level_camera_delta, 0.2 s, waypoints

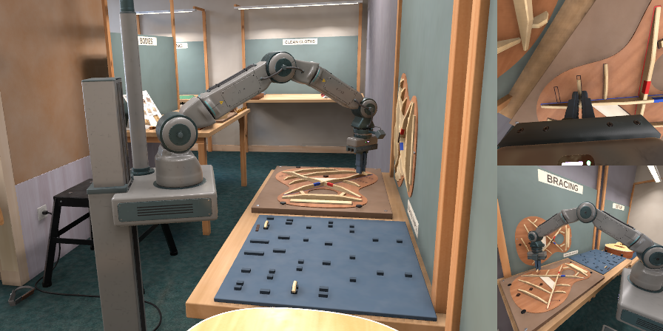R 392 418 1590, -2 100 2, -84 0 -55, 5. Base. Camera 482, -1 24 97, 100 3 0

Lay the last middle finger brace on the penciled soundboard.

R500514501501500501495 B500500500
